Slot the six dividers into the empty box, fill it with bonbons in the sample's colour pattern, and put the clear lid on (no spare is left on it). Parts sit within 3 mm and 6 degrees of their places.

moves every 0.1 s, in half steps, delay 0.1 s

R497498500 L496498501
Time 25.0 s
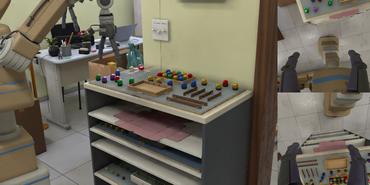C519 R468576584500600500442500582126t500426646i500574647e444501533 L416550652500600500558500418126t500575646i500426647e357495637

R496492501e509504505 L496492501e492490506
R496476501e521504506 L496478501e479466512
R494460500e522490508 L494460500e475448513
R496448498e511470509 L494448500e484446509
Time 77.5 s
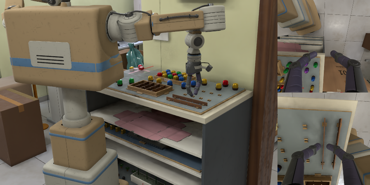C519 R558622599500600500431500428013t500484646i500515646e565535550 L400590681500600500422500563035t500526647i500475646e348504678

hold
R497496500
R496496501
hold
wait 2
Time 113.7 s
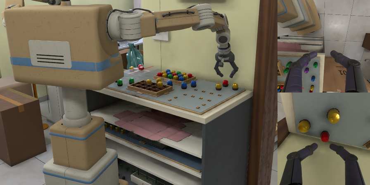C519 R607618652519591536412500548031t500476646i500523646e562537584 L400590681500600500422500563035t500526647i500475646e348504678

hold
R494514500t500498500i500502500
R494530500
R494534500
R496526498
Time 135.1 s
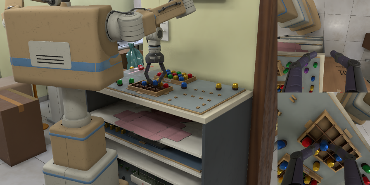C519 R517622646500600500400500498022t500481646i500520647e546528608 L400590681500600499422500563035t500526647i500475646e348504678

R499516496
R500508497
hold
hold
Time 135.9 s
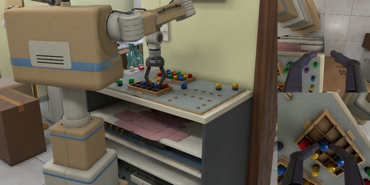C519 R517625646500600500400500498023t500480646i500520647e546530608 L400590681500600499422500563035t500526647i500475646e348504678

Rt500496500i500505500
Ri500504500
Ri500502500
hold
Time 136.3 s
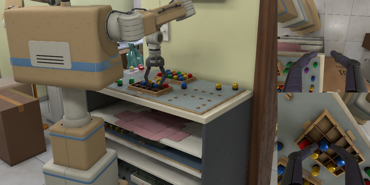C519 R517625646500600500400500498030t500477646i500524647e546530608 L400590681500600499422500563035t500526647i500475646e348504678

hold
R497488497
R497468497
R507460496t500499500
R520468496502504499500
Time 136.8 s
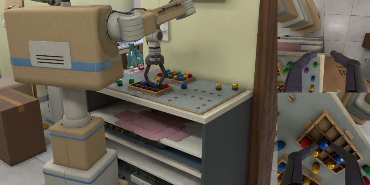C519 R518620646500600500400500498031t500476646i500524647e547527607 L400590681500600499422500563035t500526647i500475646e348504678

R546480493504508499500
R575488489509512498500e534494453
R599494487513514497500e544496434
R608498485515516496500
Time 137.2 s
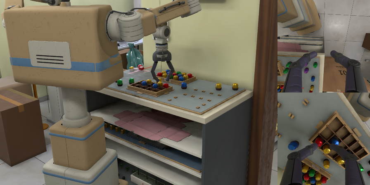C519 R532617644501600506400501506031t500476646i500524647e554525597 L400590681500600499422500563035t500526647i500475646e348504678

R611498485513516497500
R611498485512516495500
R611498485513518494500
R611498485515518496500
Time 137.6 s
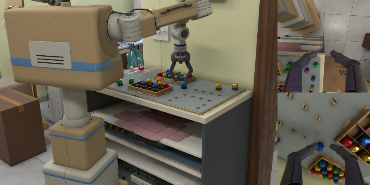C519 R555618642505599515402502518031t500476646i500524647e561528583 L400590681500600500422500563035t500526647i500475646e348504678

R611498485515518496500
R609498487515516496500e510506463
R609498487513516494500e508510469
R607496488513518494500e506512476
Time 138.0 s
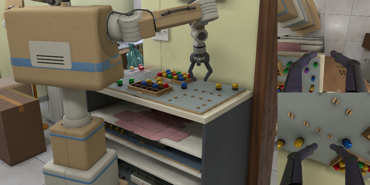C519 R578618640509597523404502530031t500476646i500524647e564530573 L400590681500600500422500563035t500526647i500475646e348504678

R608498485513518494500e504512483
R609496487515518496500
R606496486515516496500
R600496489513516494500
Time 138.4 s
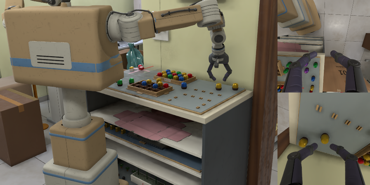C519 R601618638514594531409500541031t500476646i500524647e565533571 L400590681500600500422500563035t500526647i500475646e348504678

R583496490510514494500
R563496494509510495500
R534496497506506498500
R514496498
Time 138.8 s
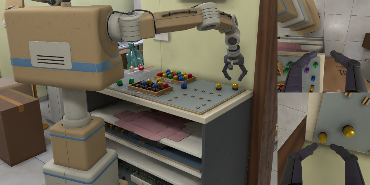C519 R616618636519592535412499548031t500476646i500524647e564536574 L400590681500600500422500563035t500526647i500475646e348504678

hold
hold
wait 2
R494496500
R493494501
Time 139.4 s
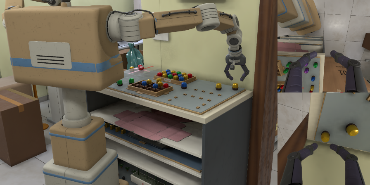C519 R616618637519591536412500548031t500476646i500524647e564536574 L400590681500600500422500563035t500526647i500475646e348504678

hold
hold
hold
R494514500t500498500i500501500
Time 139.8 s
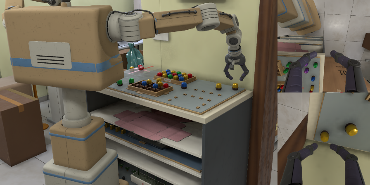C519 R616618637519591536412500548031t500476646i500524647e564536574 L400590681500600500422500563035t500526647i500475646e348504678

R494530500
R494534500
R496528498i500501500
R496516498
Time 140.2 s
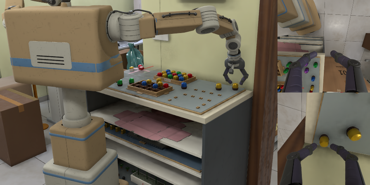C519 R616625637519592535412500548034t500474646i500525647e564540575 L400590681500600500422500563035t500526647i500475646e348504678

hold
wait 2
Rt500506500i500494500
hold
Rt500506500i500494500
